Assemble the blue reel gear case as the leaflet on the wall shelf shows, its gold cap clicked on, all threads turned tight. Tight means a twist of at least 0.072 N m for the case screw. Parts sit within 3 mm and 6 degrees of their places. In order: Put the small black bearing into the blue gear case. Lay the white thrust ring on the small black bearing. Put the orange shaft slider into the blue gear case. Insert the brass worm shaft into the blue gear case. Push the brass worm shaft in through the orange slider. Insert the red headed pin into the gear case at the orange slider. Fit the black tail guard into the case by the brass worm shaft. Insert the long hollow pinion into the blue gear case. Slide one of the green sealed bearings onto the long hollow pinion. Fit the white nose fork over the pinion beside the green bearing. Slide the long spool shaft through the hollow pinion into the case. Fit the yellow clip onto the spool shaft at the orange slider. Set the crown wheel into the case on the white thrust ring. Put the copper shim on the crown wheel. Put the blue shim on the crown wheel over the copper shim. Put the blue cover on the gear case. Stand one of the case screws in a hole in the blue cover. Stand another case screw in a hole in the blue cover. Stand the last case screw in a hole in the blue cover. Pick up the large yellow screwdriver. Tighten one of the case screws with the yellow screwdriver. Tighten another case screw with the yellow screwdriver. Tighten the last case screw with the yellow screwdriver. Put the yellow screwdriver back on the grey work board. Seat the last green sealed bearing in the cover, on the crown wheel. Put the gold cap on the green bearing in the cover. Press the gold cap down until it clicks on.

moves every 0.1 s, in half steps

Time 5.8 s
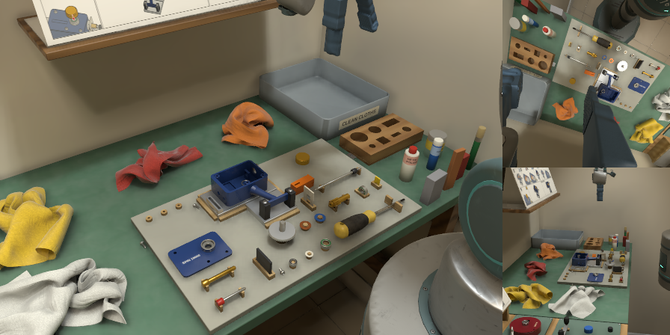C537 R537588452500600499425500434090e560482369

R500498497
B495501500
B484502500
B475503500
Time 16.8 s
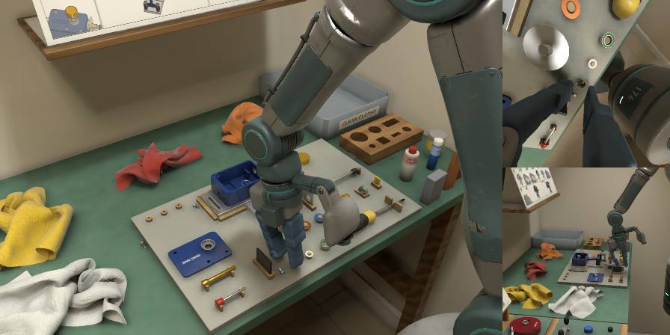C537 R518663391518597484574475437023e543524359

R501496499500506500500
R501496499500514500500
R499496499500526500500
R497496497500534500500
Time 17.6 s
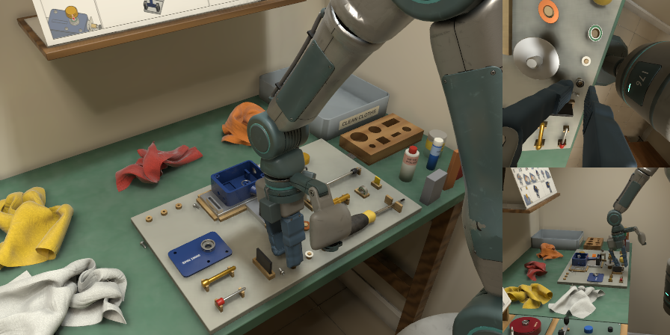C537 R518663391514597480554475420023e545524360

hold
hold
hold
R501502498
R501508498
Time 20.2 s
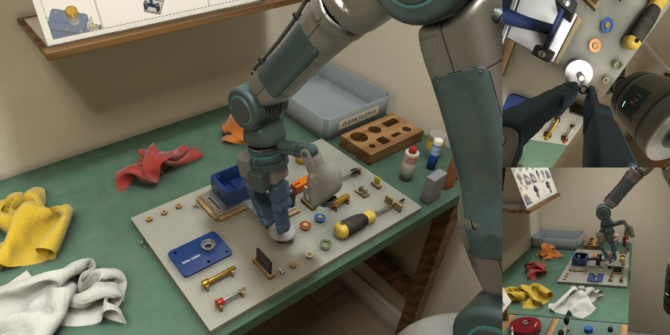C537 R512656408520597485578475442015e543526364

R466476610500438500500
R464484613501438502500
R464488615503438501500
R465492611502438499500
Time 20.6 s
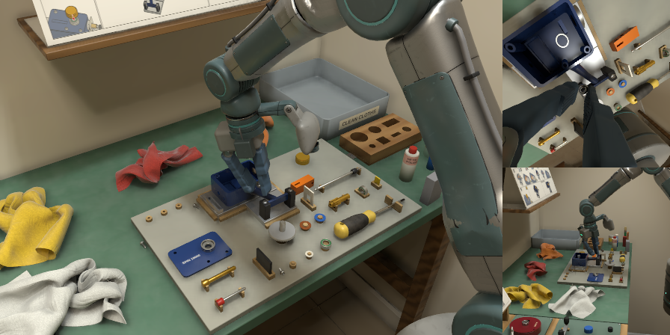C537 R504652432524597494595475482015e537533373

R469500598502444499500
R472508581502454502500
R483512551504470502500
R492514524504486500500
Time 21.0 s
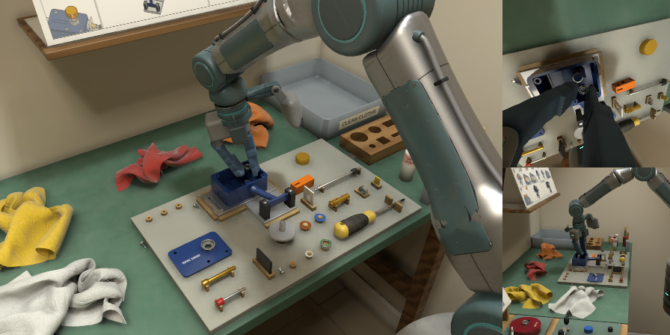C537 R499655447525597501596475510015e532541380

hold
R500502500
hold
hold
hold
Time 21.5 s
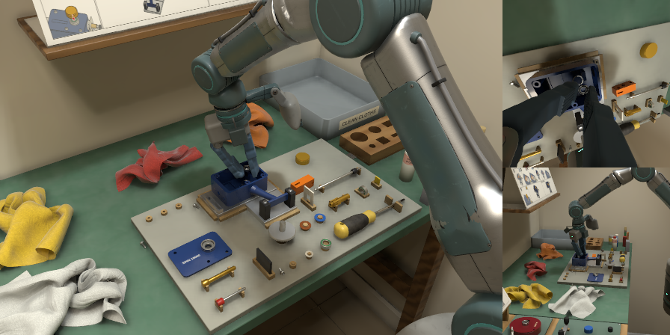C537 R499655447525597503596475510015e532542381

R500504498
R500510498500500502500
R500520496
R500528496
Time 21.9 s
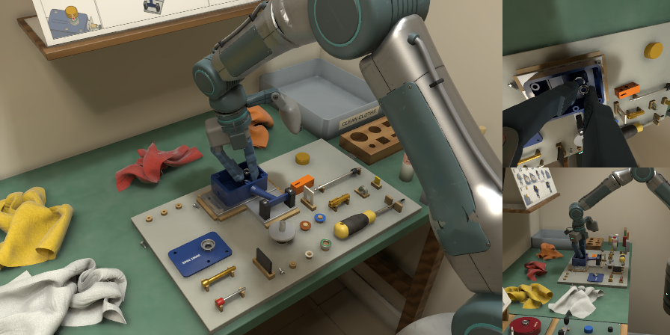C537 R499658447524597502597476510015e531543382

R500526498
R500516498
R500504498
hold
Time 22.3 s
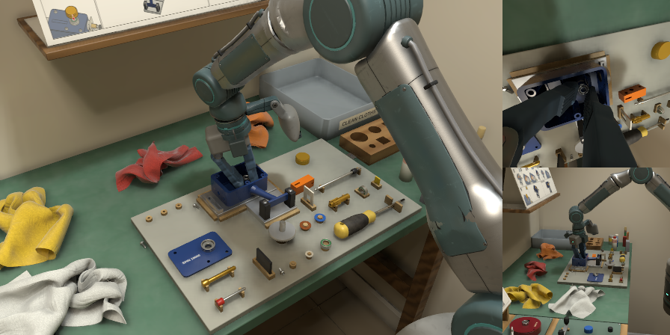C537 R499662447524597502596476510015e530544383

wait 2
R500500496
hold
R502502498
hold
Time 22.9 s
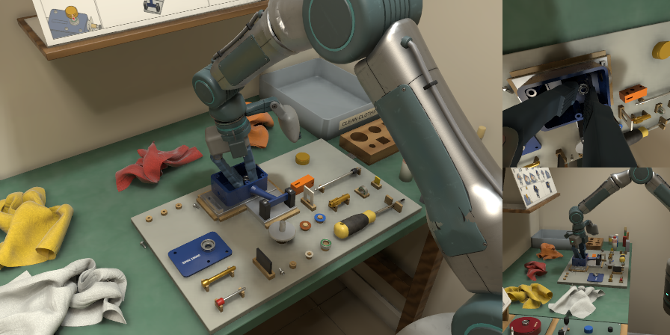C537 R499663447524597502596476510015e530544383

R502502498
hold
R500502498
hold
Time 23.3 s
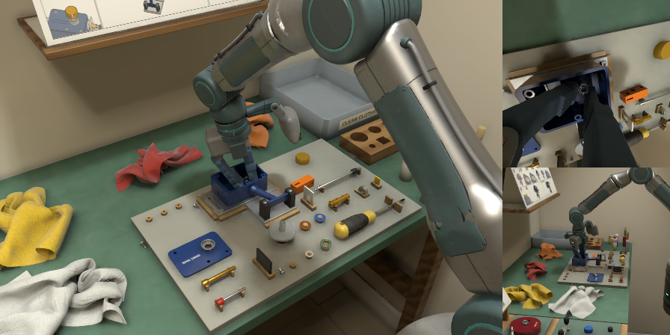C537 R499663447524597502596476510015e530545383

R500502498
R500496498
R500496498
hold
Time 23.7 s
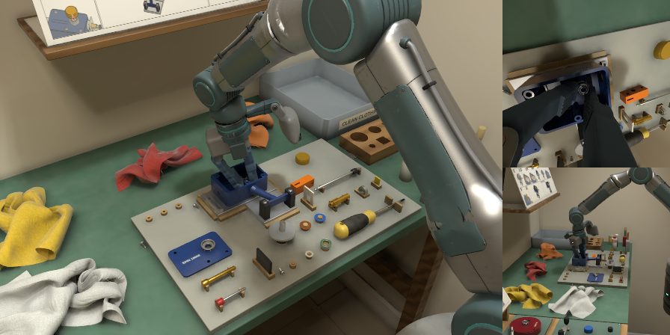C537 R499664447524597502596476510015e530545383

hold
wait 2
R500498498500498500504
hold
hold
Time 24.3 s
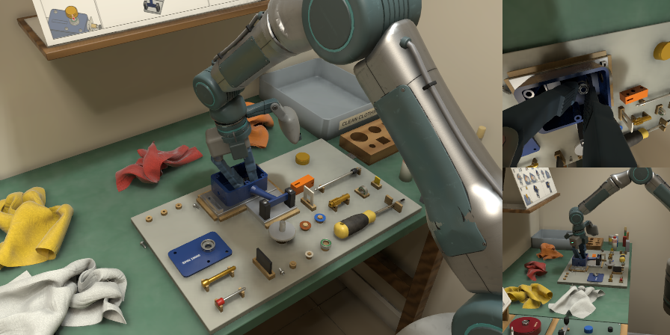C537 R499664447524597503596476511017e530545383

hold
R500496498
R500488498
R500478498
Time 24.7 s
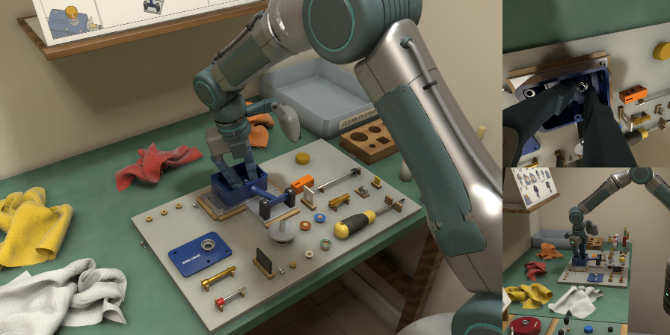C537 R499663447524597502596476511019e530544383

R502468498
R502466498
R502472498
R500484498
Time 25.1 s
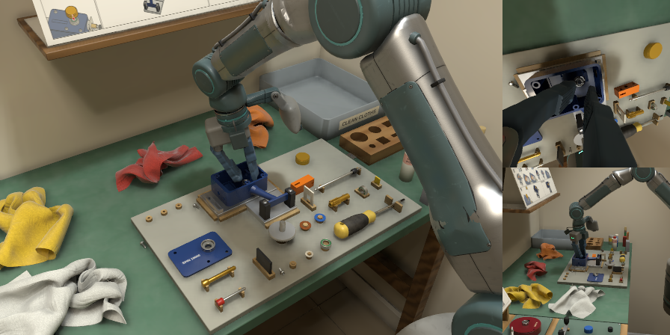C537 R499657447524597503596476511019e532542381

R500492498
hold
hold
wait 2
R502490496500502500500
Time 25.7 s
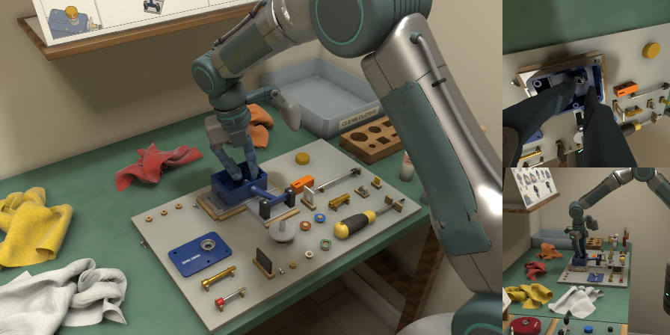C537 R499656447524597502596476511019e532542381

R507482489500506500500
R519478467500514500500
R532480444500524500500
R545486420500536502500
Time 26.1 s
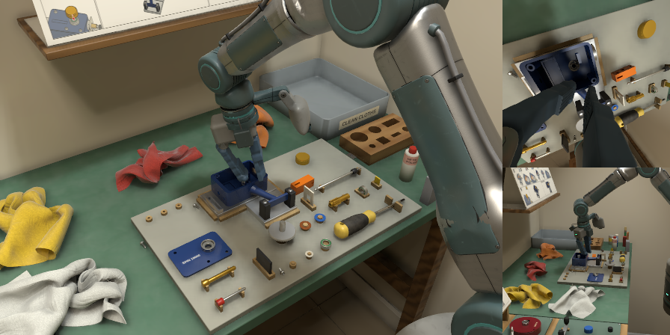C537 R503653439524597500597476498019e535537377

R553496401500546502500
R557502393498550500500
R559506394498548500500
R557510396498548501500
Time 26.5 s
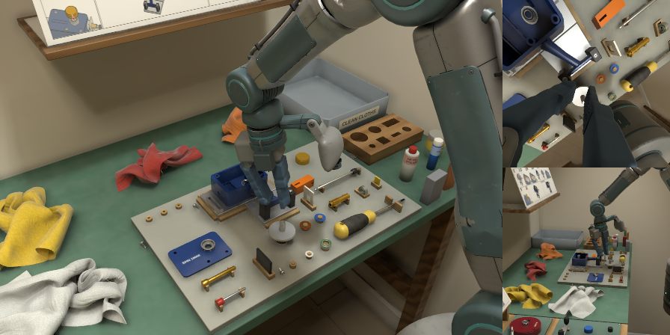C537 R515654417521597492591477465019e543527367

R556516397498548501500
R551530406498544501500
R544542419497536499500
R531540442499526498500
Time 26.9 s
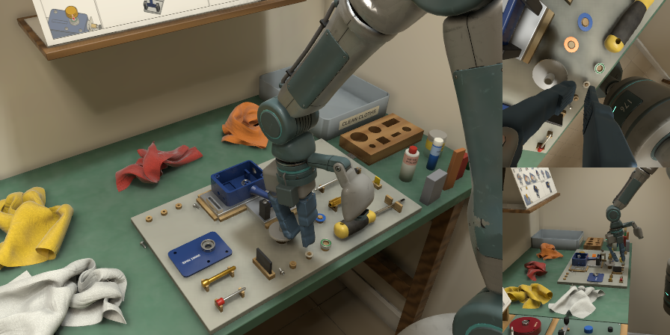C537 R525661399518597486577477440019e548523361

R519528465500516500500
R510514484500508500500
hold
R501498499
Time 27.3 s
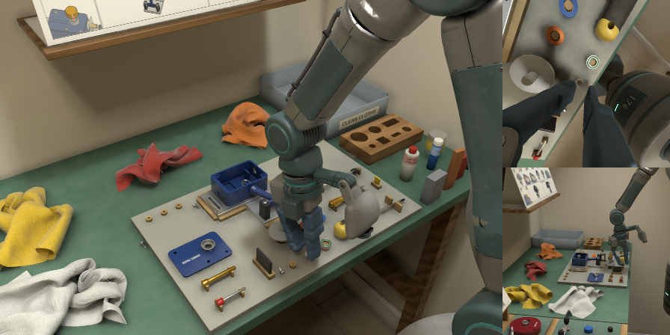C537 R527664396517597485573477436019e548523361

hold
hold
R501502499
R500508500
R500518500
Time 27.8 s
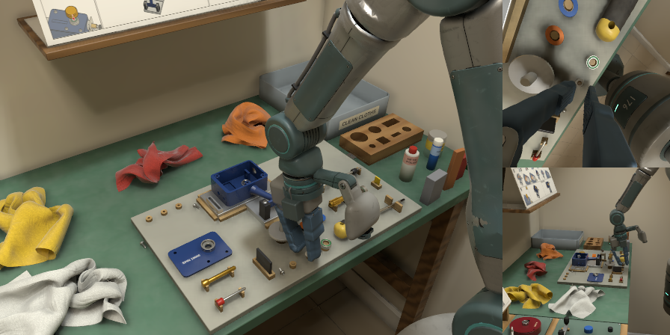C537 R527664396517597485573477436019e548523362

R500524500
R501522499
R500516500499500501500
R500508500
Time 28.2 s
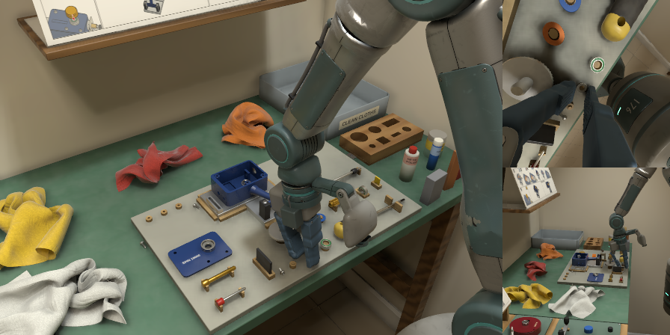C537 R527669396517597485573477436019e545526365

R500502500
hold
R500498497500498500495
hold
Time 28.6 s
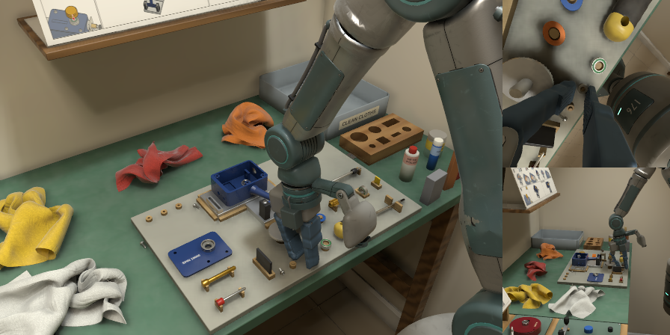C537 R527670396517597484574477437019e545526366

hold
hold
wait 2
R501494499
R500486500
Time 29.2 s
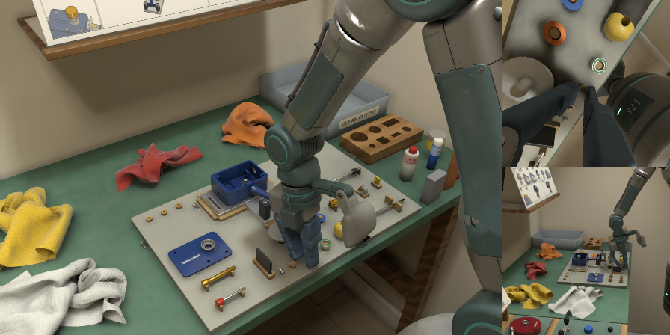C537 R527670396517597484574477437015e545526366

R498472504500498500500
R494456514500494500500
R481444536500484500500
R467438557502472499500
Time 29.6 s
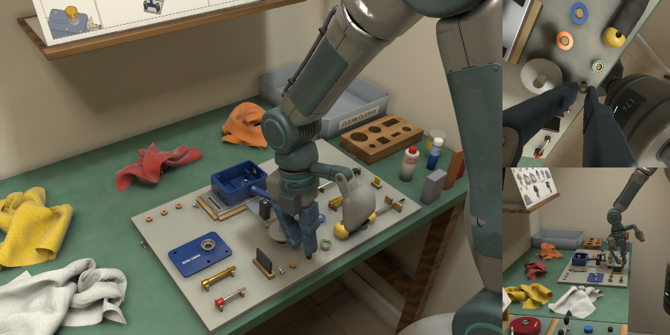C537 R526663398517597485576477439015e547523362

R456450579502462499500
R448466593501456502500
R444480604501452502500
R443486606500450500500
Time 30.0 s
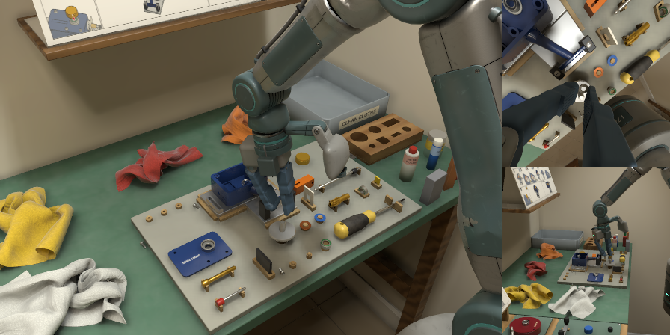C537 R514654419521597491592477467015e543527367

R442490606502450499500
R442492604502450501500
R448500591502456502500
R459510574502466502500
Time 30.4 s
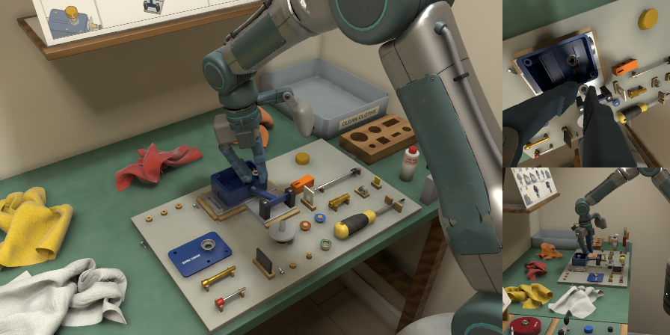C537 R502653440523597498597477501015e535537377

R475516545502478500500
R489516520502490500500
R498510504
hold
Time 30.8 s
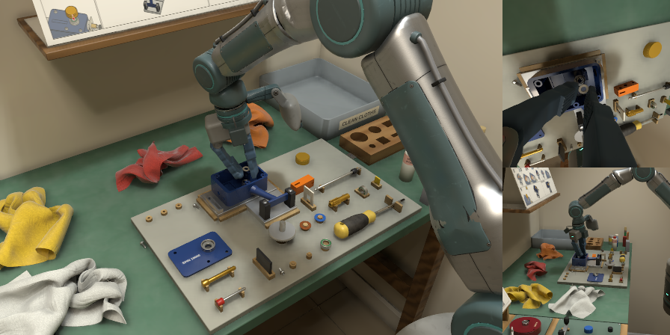C537 R499656447523597501597477511015e532542381

R502498498502500502500
hold
hold
R500498498
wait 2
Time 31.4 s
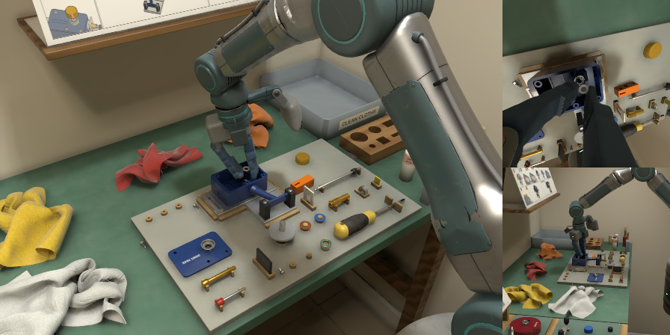C537 R499656447522597502597478511015e532542381

R500502498
R500510498
R500520496
R500526496
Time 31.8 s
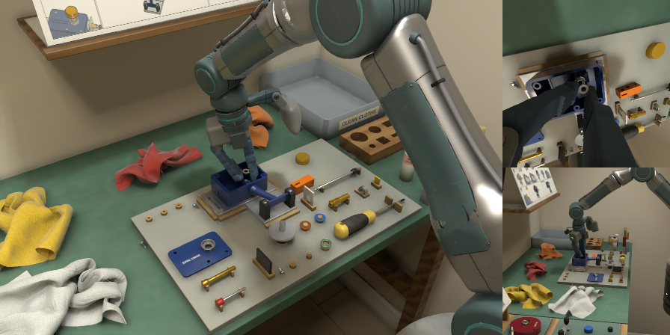C537 R499658447522597502597478510015e532542382

R500522498
R500514498
hold
hold
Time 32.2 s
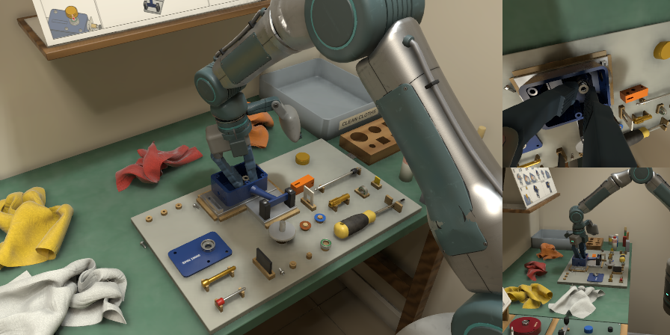C537 R498662446522597502597478510015e531544383

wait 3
R502498498
hold
R502500500502500498500
hold
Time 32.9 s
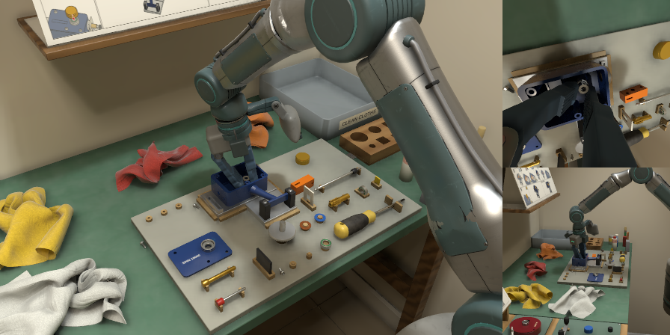C537 R499662447523597502597477510015e531544383

R500500498
R500500498
R500502498
R502502498
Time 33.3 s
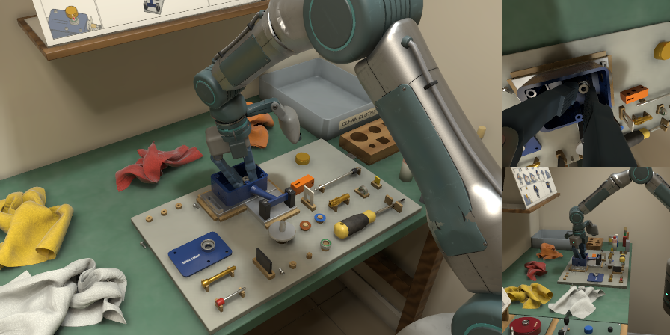C537 R499663447523597502597477510015e530544383

R502502498
hold
R500502498
R500498498
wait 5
R502498498500500500504
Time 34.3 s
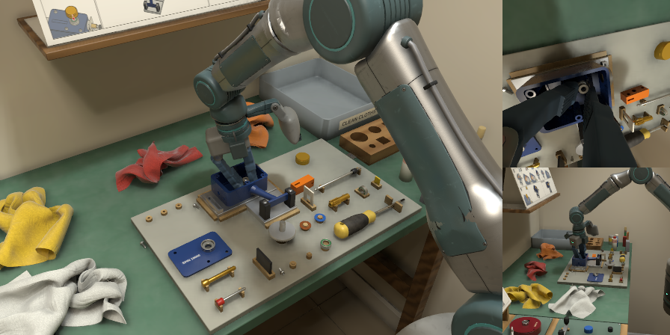C537 R499663447523597502597477510015e530545383

hold
hold
hold
R500494498
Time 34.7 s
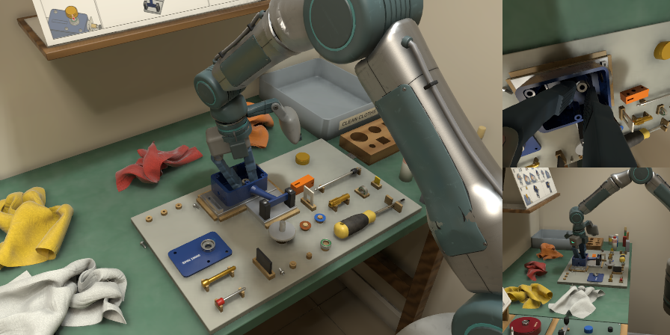C537 R499663447523597502597477510019e530544383

R500486498
R502476498
R502468498
R502468498
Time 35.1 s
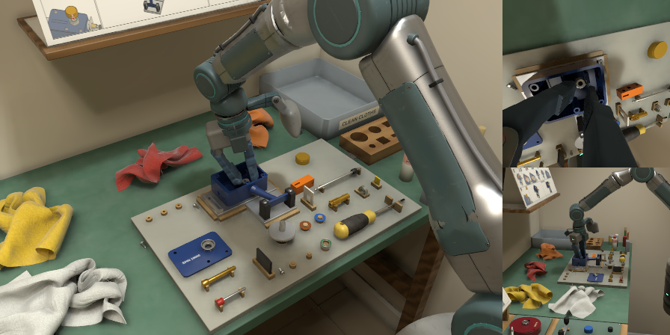C537 R499659447523597503597477510019e531543382

R500476498
R500486498
R500492498
hold
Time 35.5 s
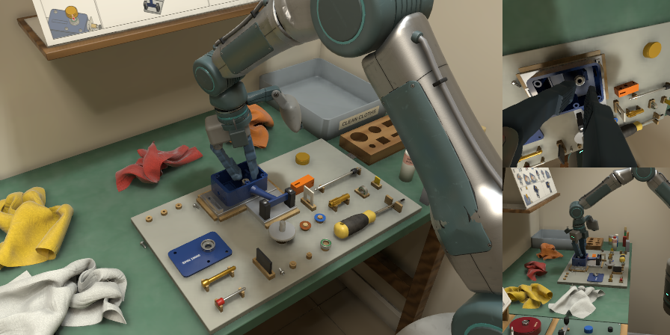C537 R499656447523597502597477510019e532541381

hold
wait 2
R502490498
R506482498500504500503
R522476502498518498500
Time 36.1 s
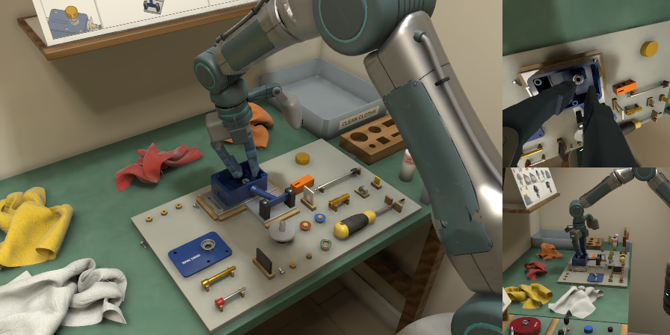C537 R500654446523597502597477508019e533541380

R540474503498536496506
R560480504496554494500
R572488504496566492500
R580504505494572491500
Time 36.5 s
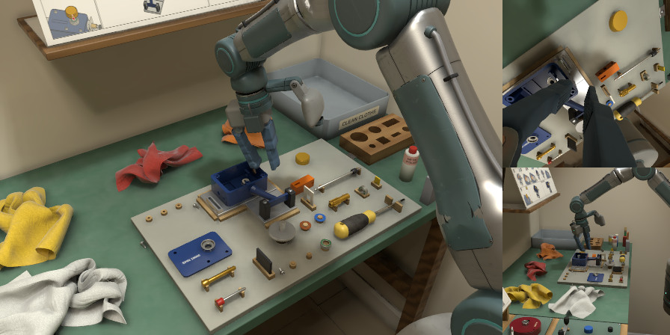C537 R510651448526596491593473476025e537541383

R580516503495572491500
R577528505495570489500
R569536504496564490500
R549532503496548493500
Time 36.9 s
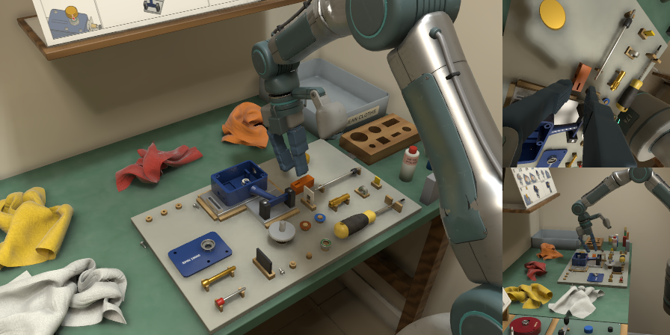C537 R527658449523594474564465432025e544545392

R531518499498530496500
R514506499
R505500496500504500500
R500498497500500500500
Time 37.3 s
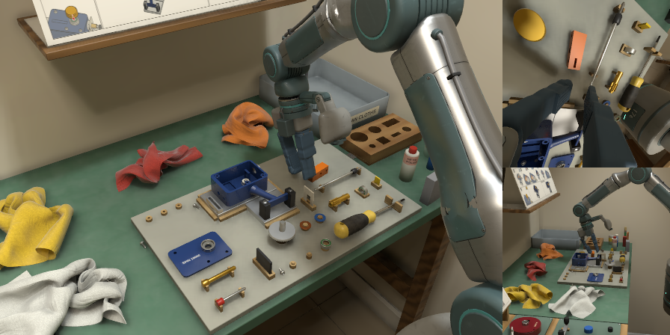C537 R530660449522593471557464426025e546547394

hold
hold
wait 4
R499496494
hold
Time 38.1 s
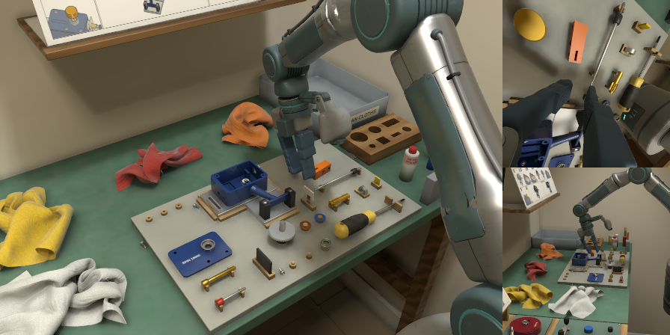C537 R530660449522593471557464427025e546547394

hold
hold
R511498513500498500500
R523496526500496500500
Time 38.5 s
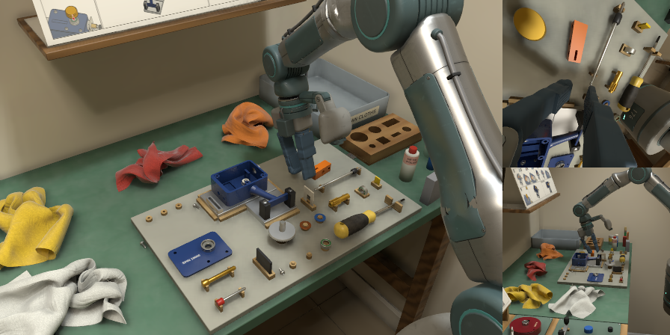C537 R531659450522593471558464427025e547547395

R542496548500492500500
R553498559500488500500
R547500554501490498500
R532500534501494498500
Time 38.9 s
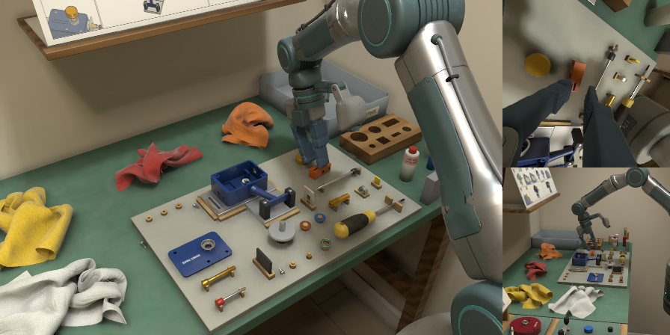C537 R540660461524593472562463431025e550552400

R514496514
hold
hold
R500498497
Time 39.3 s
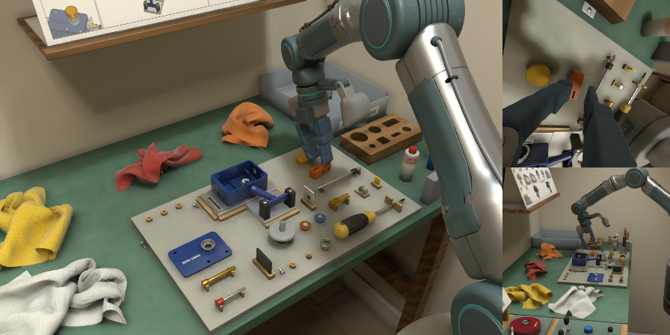C537 R542660463524593473563463432025e551553401

hold
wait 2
R500502497
R500508497
R500516497
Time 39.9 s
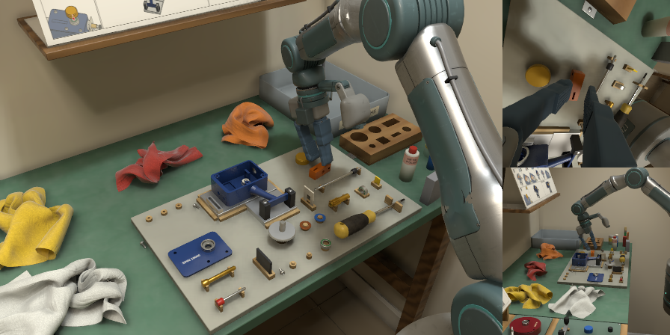C537 R542661463525593473563463431025e551553402

R498522499502502501500
R498522499
R498516499
R498508499
